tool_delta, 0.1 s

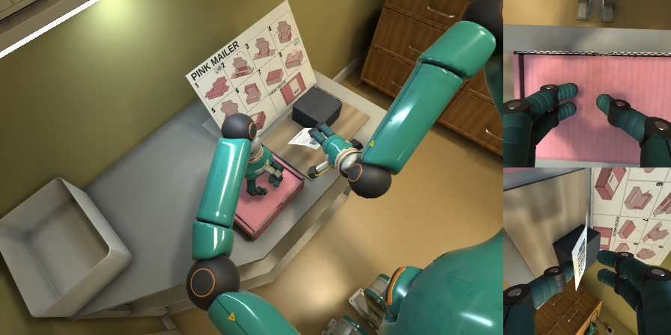R 118 608 396, -20 59 78, -50 -75 44, 21, tips 0 -20 146, 12 19 147, -12 19 147. L -25 698 308, 22 97 -13, -70 6 -71, 20, tips 0 18 144, 12 -18 145, -12 -19 146. Base. Camera 792, -9 88 46, 99 10 0

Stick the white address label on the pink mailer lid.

R500500501500500500501t500499500i500500500m500501500 L504500516500501500506t500504501i500497501m500498501 B500500500
